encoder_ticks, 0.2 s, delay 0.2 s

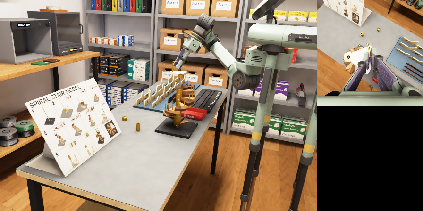R joints 35 113 -46 126 -71 94 62, 520 247 326, 38 33 -87, 65 -76 0, 3. Torso joints 608. Base. Camera -67 1512 604, 45 -83 -34, -87 -49 4
2442,3331,1525,3478,1235,3115,2753,3,608,0,0,2048

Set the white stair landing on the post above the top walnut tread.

2442,3329,1522,3483,1233,3111,2756,0,609,0,0,2048
